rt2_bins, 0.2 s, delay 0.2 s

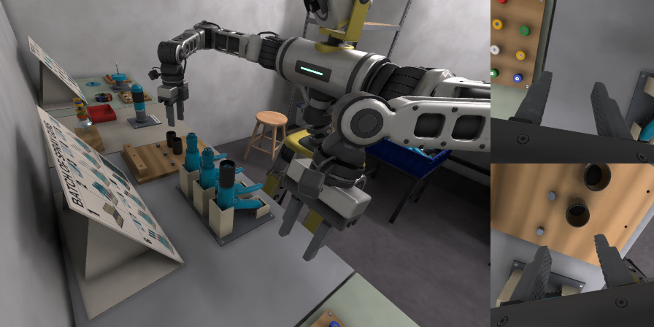R 372 -315 141, 0 0 -100, -81 -59 0, 48. L 429 288 184, 26 -1 -97, 0 -100 1, 44. Base. Camera 672 426 497, -54 -63 -56, -80 60 8

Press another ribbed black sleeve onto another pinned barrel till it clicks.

0 128 128 117 128 128 128 143 128 128 128 128 128 128 153 128 128 128
